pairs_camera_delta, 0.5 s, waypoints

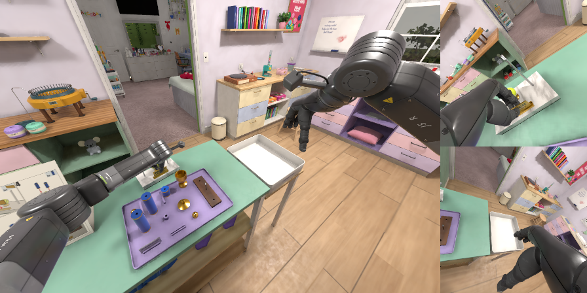R 213 -34 438, 0 79 61, 1 -61 79, 96, tips 15 -12 123, 21 106 124, 4 106 125, -13 107 122, -28 104 102. L -302 116 768, -7 79 61, 69 48 -54, 0, tips 14 -40 124, 23 -52 126, 5 -52 124, -10 -42 56, -22 -42 51. Base. Head 0 37. Camera 620, 0 -79 -61

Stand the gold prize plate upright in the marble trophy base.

R: position x=+0 y=+0 z=+0 | L: position x=-2 y=+6 z=+3 rotation rx=+2.4 ry=+1.7 rz=-2.3 thumb thumb_x=+1 thumb_y=-18 thumb_z=-7 index index_x=-2 index_y=+11 index_z=-5 middle middle_x=+0 middle_y=+9 middle_z=-5 ring ring_x=+0 ring_y=+0 ring_z=+0 little little_x=+1 little_y=+1 little_z=+1 | base forward=+0 left=+0 turn_left=+0.0
